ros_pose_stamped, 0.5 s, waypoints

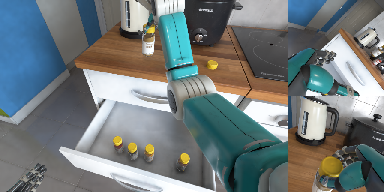R 523 -294 525, 60 18 -78, 48 -86 18, 33, tips 10 9 82, 14 53 83, 3 53 83, -8 48 80, -19 48 72. L 279 99 377, 17 -98 13, -97 -14 21, 63, tips 10 8 81, 14 -69 82, 3 -70 83, -8 -70 80, -19 -69 68. Head -30 45. Camera 117 -40 687, 61 -35 -71, -50 -87 0
right_pose: {position: {x: 0.5235, y: -0.2935, z: 0.5248}, orientation: {x: -0.904, y: -0.267, z: -0.335, w: 0.002}}
right_gripper: {position: 0.0335}
right_thumb: {thumb_x: 0.0097, thumb_y: 0.0094, thumb_z: 0.0822}
right_index: {index_x: 0.0136, index_y: 0.0529, index_z: 0.0829}
right_middle: {middle_x: 0.0025, middle_y: 0.0526, middle_z: 0.0825}
right_ring: {ring_x: -0.0085, ring_y: 0.0479, ring_z: 0.0800}
right_little: {little_x: -0.0186, little_y: 0.0482, little_z: 0.0723}
left_pose: {position: {x: 0.2789, y: 0.0992, z: 0.3770}, orientation: {x: 0.547, y: -0.369, z: 0.519, w: 0.543}}
left_gripper: {position: 0.0634}
left_thumb: {thumb_x: 0.0099, thumb_y: 0.0076, thumb_z: 0.0813}
left_index: {index_x: 0.0139, index_y: -0.0694, index_z: 0.0821}
left_middle: {middle_x: 0.0026, middle_y: -0.0697, middle_z: 0.0827}
left_ring: {ring_x: -0.0083, ring_y: -0.0702, ring_z: 0.0802}
left_little: {little_x: -0.0186, little_y: -0.0686, little_z: 0.0676}
head: {pan: -0.523, tilt: 0.786}

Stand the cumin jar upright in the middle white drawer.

right_pose: {position: {x: 0.4090, y: -0.2584, z: 0.5055}, orientation: {x: -0.877, y: -0.343, z: -0.334, w: 0.032}}
right_gripper: {position: 0.0182}
right_thumb: {thumb_x: 0.0115, thumb_y: 0.0321, thumb_z: 0.0762}
right_index: {index_x: 0.0134, index_y: 0.0415, index_z: 0.0810}
right_middle: {middle_x: 0.0027, middle_y: 0.0462, middle_z: 0.0808}
right_ring: {ring_x: -0.0083, ring_y: 0.0463, ring_z: 0.0796}
right_little: {little_x: -0.0186, little_y: 0.0488, little_z: 0.0723}
left_pose: {position: {x: 0.2788, y: 0.0991, z: 0.3770}, orientation: {x: 0.547, y: -0.369, z: 0.520, w: 0.543}}
